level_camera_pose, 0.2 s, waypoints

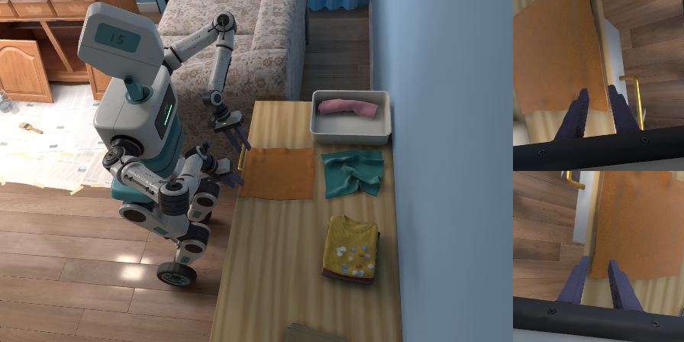R -243 1446 1036, 43 89 14, 90 -41 -13, 34. L -218 1447 1215, 36 89 -26, -91 40 13, 34. Base. Camera 1493, -9 79 60, 99 11 0
R439862509543589514590459487034 L445862554536589474409540513034 B500500500

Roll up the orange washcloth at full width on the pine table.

R439863509545588514589456488051 L446863554539588473411543513038
